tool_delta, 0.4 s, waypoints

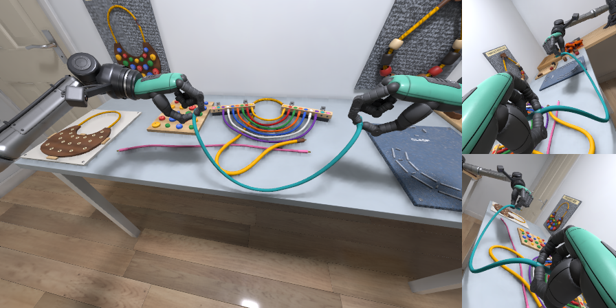R 235 201 275, -55 82 18, -72 -57 40, 0, tips 17 39 105, 19 56 108, 6 45 63, -10 43 56, -22 41 51. L -87 202 335, 57 82 -5, -82 57 -9, 0, tips 16 -38 105, 19 -55 108, 6 -45 63, -10 -43 56, -22 -42 51. Base. Head 10 27. Camera 378, -4 69 72, 100 5 0

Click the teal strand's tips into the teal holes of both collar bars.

R499500500500500500501t504522484i505477482m500500500r500500500l500500500 L499500500500500500501t505477484i505523482m500501500r500500500l501501500 B560500500 E500500
